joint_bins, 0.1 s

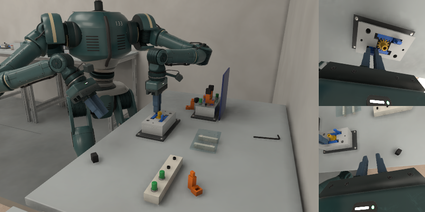R joints 41 50 -44 123 -121 70 11, 466 -131 116, 45 46 -76, 71 -70 0, 24. L joints 71 34 -78 109 -105 96 114, 412 105 71, 0 0 -100, 65 -76 0, 11. Torso joints 411. Base. Camera 1254 -326 438, -83 43 -35, 46 89 1

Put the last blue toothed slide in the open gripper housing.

128 128 128 128 128 128 128 55 128 128 128 128 129 128 128 0 128 128 128 128
